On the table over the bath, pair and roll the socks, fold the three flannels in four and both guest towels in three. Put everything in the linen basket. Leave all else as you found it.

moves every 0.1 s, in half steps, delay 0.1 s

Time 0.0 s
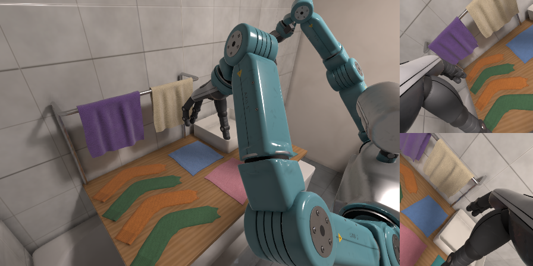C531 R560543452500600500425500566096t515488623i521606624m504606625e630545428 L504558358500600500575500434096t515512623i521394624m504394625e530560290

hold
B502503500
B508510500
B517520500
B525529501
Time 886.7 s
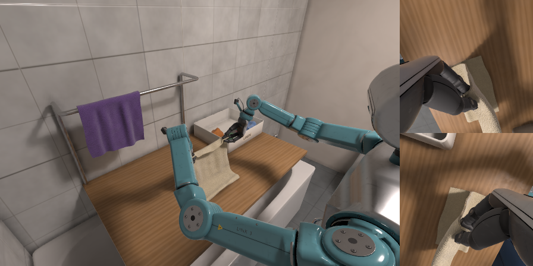C531 R529631458415547476546588512000t514536625i522549625m505548626e620607436 L488631421533548582517412544000t514462625i521450626m504451626e501607328

R480528523501508499500 L479528524499492501500
R477528523501508499500 L477528523499490501500
R479528524501510499500 L479528521499490501500
R480528523501510499500 L480528523499492501500
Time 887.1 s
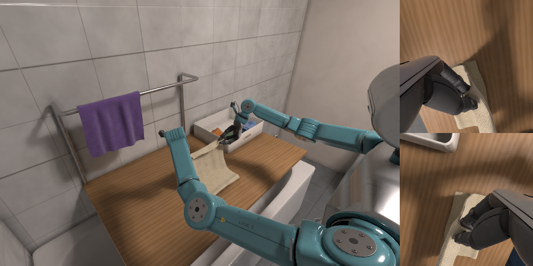C531 R525637463415548481547587510000t514536625i522549625m505548626e615606434 L483637426527549583515413546000t514462625i521450626m504451626e504606333

R480528523500510497500 L480528523499492501500
R482526522500508497500 L480526520499492501500
R483522517501506499500 L483522517499492501500
R488516513501506499500 L488516513500494500500
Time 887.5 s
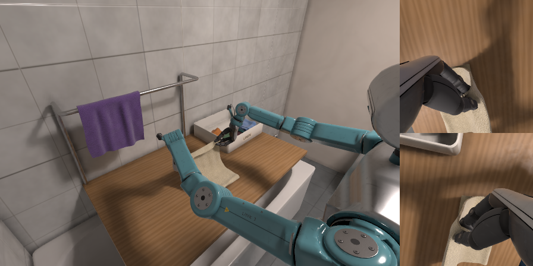C531 R521643468414550486549587508000t514536625i522549625m505548626e608603430 L479643430523550584513413548000t514462625i521450626m504451626e508603340

R491510511 L491510511500496500500
L494506505
R499502501500502500500
hold
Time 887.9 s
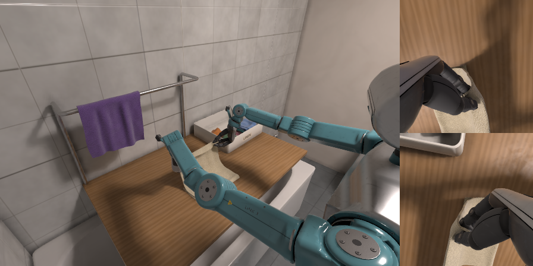C531 R520644469414550487550587507000t514536625i522549625m505548626e606601429 L478644432521550584512413548000t514462625i521450626m504451626e510601342

hold
hold
hold
hold
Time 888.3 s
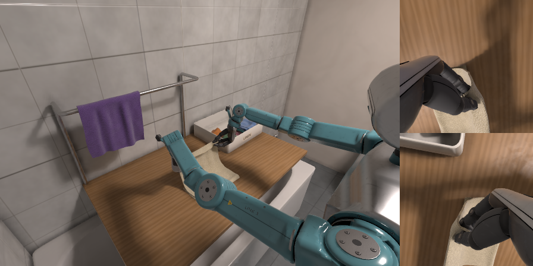C531 R520644469414550488550587507000t514536625i522549625m505548626e606601429 L478644432521550584512413548000t514462625i521450626m504451626e510601342

hold
R501506499501500499500 L501506499499500501500
R503514497500500497500 L502512496496500501500
R506522495500500494500 L505520493494500503500
R509524489502498493500 L509524492493502501500
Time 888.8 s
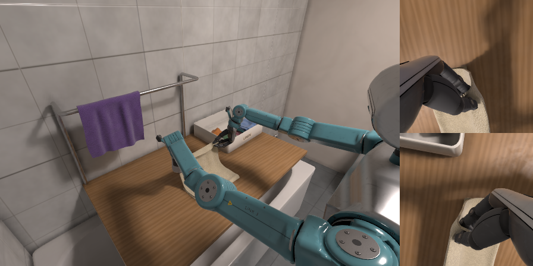C531 R520646469415551488551586507000t514536625i522549625m505548626e606602429 L478646431521552583513414550000t514462625i521450626m504451626e510602342

R511524485502496493500 L512526487493502501500
R515522484502494493500 L517522483493504501500
R518522481500494492500 L517522480493506501500
R517520480500494492500 L518520481494506503500
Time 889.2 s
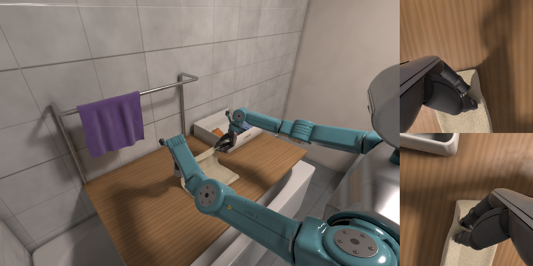C531 R523652466418556486555583510000t514536625i522549625m505548626e609607429 L481652428522556580515417554000t514462625i521450626m504451626e509607339

R518520481500494494500e521516508 L518520481494506503500e488518478
R518520481500494494500e522514510 L518520481493506501500
R518522481500494494500 L518522481493506501500
R515522481500494494500 L517522483494506503500
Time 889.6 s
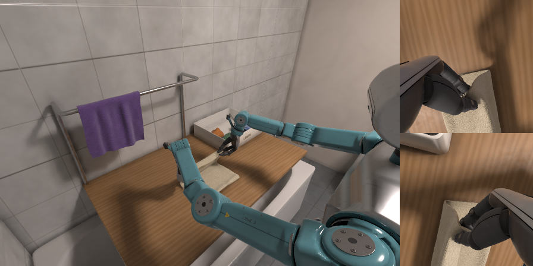C531 R527656461422560483559580513000t514536625i522549625m505548626e613611431 L485656424525560576518420557000t514462625i521450626m504451626e507611335

R515522481502494493500 L515522481494506503500
R518522481502494493500 L518522481496506501500
R517522483500494494500 L517522483496506501500
R517522483500494494500 L517522483493506501500
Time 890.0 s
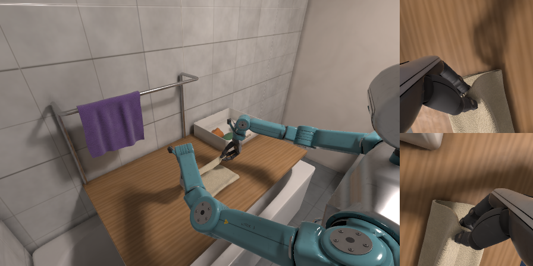C531 R530661457425564480562577516000t514536625i522549625m505548626e616614431 L489661419527563573522423559000t514462625i521450626m504451626e506615331

R514520485502496496500 L515520484
R512518487502496496500 L512518487496504501500
R509514489 L508514491
R506508492500498497500 L506510495499504501500
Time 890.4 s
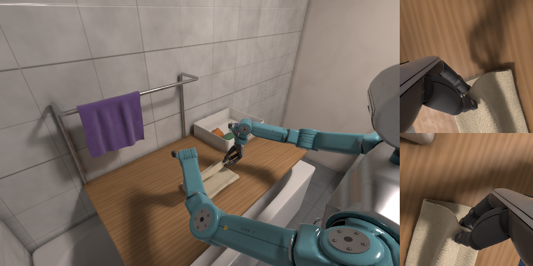C531 R533665454428566479564575519000t514536625i522549625m505548626e618617431 L492665416528566569525425561000t514462625i521450626m504451626e506617330

R503506497 L504506496
hold
R500500500
hold
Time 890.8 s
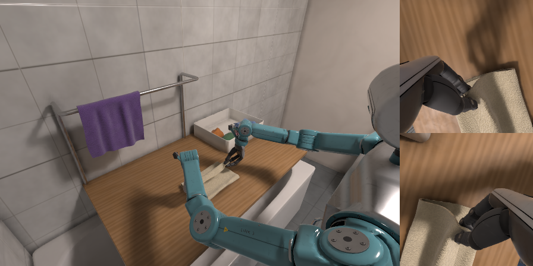C531 R534666453429567478564574519000t514536625i522549625m505548626e618617431 L492666415529567569526425561000t514462625i521450626m504451626e506618329

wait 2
R503504497500498500500 L503502497497500500500
R506508492501498499500 L506506492
R511512488502498496500 L509512489497502503500
R512514487502496496500 L512516487497504503500
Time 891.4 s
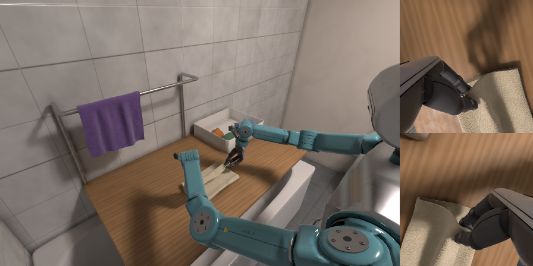C531 R535668452430568478565573521000t514536625i522549625m505548626e620619431 L493668414529568567527427562000t514462625i521450626m504451626e506619328

R512516487502496496500 L514518485496504501500
R514518485500496494500 L514518485494504503500
R514518485500496494500 L514518485494504503500
R514518485503496495500 L514518485496504501500
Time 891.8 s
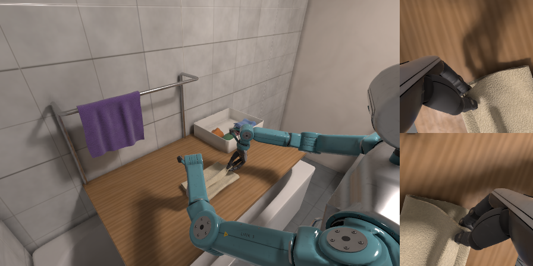C531 R538672449433571476567571523000t514536625i522549625m505548626e622621431 L496671411530571564530429564000t514462625i521450626m504451626e506621326

R514520485503496495500 L514520485496504501500
R514520485502496496500 L512520487496504501500
R511518488500496497500 L512518489496504501500
R509516489500496497500 L510514491496504501500
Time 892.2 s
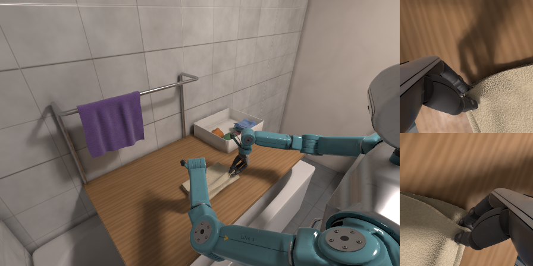C531 R541676445436573475568568526000t514536625i522549625m505548626e623623430 L499676408531573561533432565000t514462625i521450626m504451626e507624324

R506512492502496496500 L508512491497504503500
R506508495 L505508493
L503504497
R501502499
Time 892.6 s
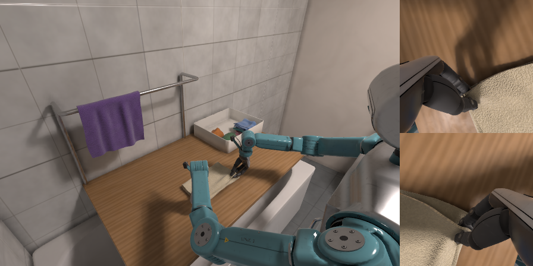C531 R542678444438574475569567528000t514536625i522549625m505548626e624624430 L500678406531574559535433565000t514462625i521450626m504451626e507625324

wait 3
R500498500m500494497
Rt502508497i498497498m499500498 L499498499t502491496i500504498m500501498
R501496501t501498499i499509501m499511500 L499496499t502503498i500492500m500490499
Rt501491499i500515500m500512498 Lt501510499i500486501m500485500
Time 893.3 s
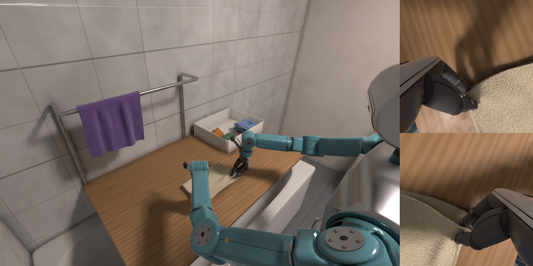C531 R542678444438574475569567528000t514537625i521550625m504550626e624624430 L500677406531574559535433565000t514463625i521450626m504450626e507625323

R501496501t501489500i500518500m500516499 L499498499t501511500i500486499m500484499
Ri500512499m500511500 L499498499i500488499
R501498501i500505500m500506501 L499496499i500494499
R503498500t500499500 Lm500499500
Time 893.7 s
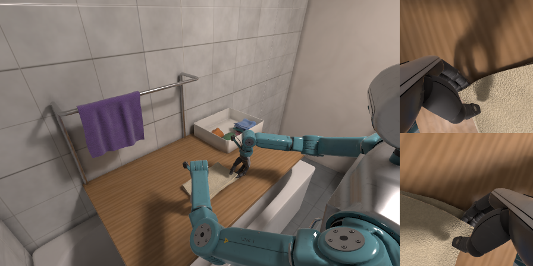C531 R542677444438574475569567528026t515527624i521568625m504567625e624624430 L500677406531574559535433566025t515473624i521434625m504433625e506624323

R503496500 L499496499m500500501
hold
hold
Lt500499500
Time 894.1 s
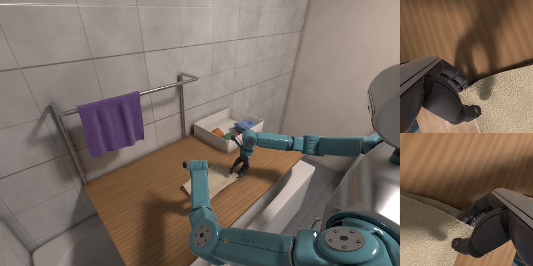C531 R543676444438574475569567528027t515526624i522568625m504567625e625624430 L500676406531574559535433566026t515473624i521432625m504432626e506624323

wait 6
R508500503t500498500i500501500m500502500 L496500493t500502500i500498501m500498500
R519498507 L492500483
R531498510 L487500471i500499500e484498474
R535496512 L485498465
R539492513502498496500 L484492464496502501500
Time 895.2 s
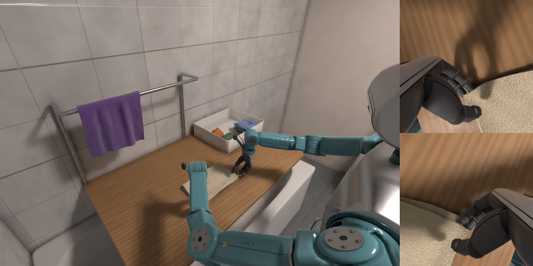C531 R548676446438574475569567528030t515524624i522569625m504569625e630624432 L498676401531574559535433566030t515475624i521431625m504431626e504624317

R539488513503496492500e526488517 L485488462491504502500
R535478512503494489500 L485478465488506505500
R529470509506492486500 L487470471485508508500
R524466506509490484500 L493466477484512509500
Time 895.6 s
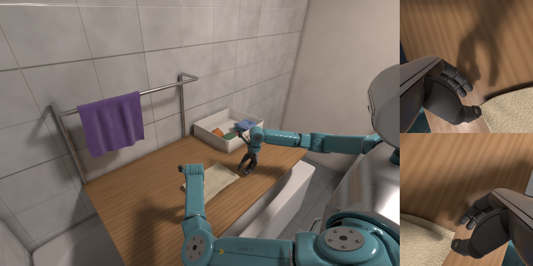C531 R556673449443579475572562532030t515524624i522569625m504569625e634621436 L495673394530579554539438568030t515475624i521431625m504431626e500622314

R520468504510486481500 L495466483484514512500
R511474501512478484500 L498474489486520515500
R503484497513472488500 L502484496489528515500
R499490496515468489500 L506490500491532516500
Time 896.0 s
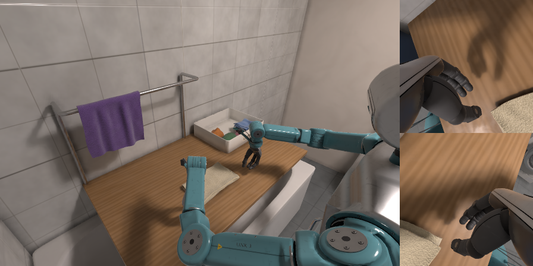C531 R560667449457587476573550546030t515524624i522569625m504569625e632617437 L494667390528587541553450568030t515475624i521431625m504431626e499618316

R499490496515468489500 L507490502491532516500
R499490496515468489500 L505490503491532516500
R499492496516468491500 L504492502492532515500
R497492494516468491500 L506492500492532515500e494484505
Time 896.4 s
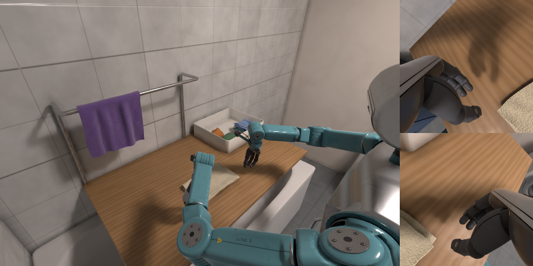C531 R560665448469592477563538568030t515524624i522569625m504569625e631615437 L495665390526592528574462556030t515475624i521431625m504431626e499616318

R497492494515468489500 L506492500491532516500e494482505
R496492496515468489500 L507494502491532516500
R496494496516468491500 L505494503492532515500
R497496494516470491500e496484504 L505494503492532515500
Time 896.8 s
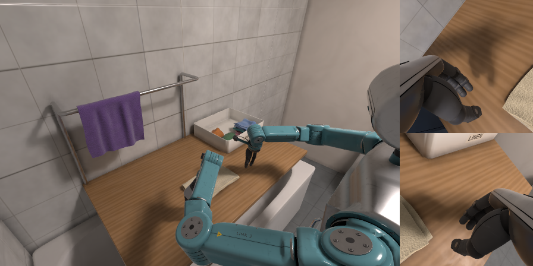C531 R560663447481597482547525585030t515524624i522569625m504569625e629613438 L496664389520597516589475538030t515475624i521431625m504431626e498613319

R497496494515470489500 L505496503493532517500
R496496493515468489500 L507496505493532517500
R495498494515468492500 L507498505491530516500
R495498494515468492500 L507498505491530516500
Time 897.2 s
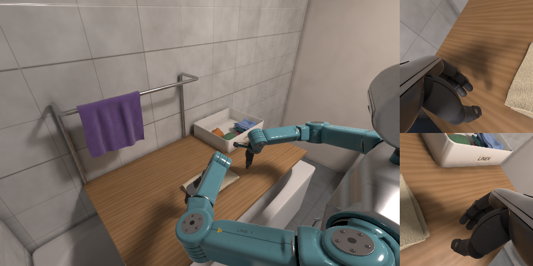C531 R559663446492599490527511596030t515524624i522569625m504569625e628610439 L497663390511599507598488517030t515475624i521431625m504431626e498611320

R496498493515468489500 L507498505492532515500
R496498493515470492500 L505500503495534512500
R495500494511470498500 L504500504499534511500
R495500494508470500500 L504500504502534509500e488488481
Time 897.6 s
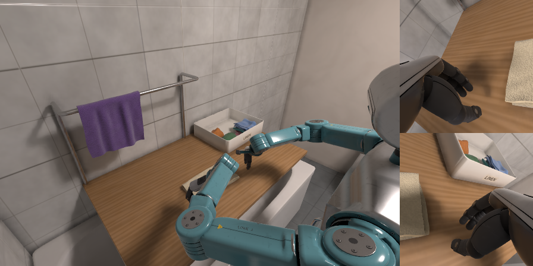C531 R558662445499600500504500600030t515524624i522569625m504569625e629609439 L498663390501600501600499493030t515475624i521431625m504431626e497610319

R495500494507470502500 L507500505504534507500
R492502491505470503500 L508500506505536506500
R491502492507472505500 L507502507505536506500
R489502491507472505500e514492506 L508502509505536506500
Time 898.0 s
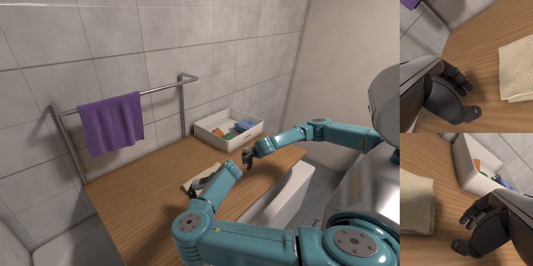C531 R557662444497600505482494598030t515524624i522569625m504569625e633608440 L499662392496600505594506467030t515475624i521431625m504431626e494608314

R489502491508470503500 L509502510505536506500
R486500491508470503500 L509502510505534506500
R484502491505472503500 L511502512505534506500
R484504491505472503500 L509502513505536506500e492490483
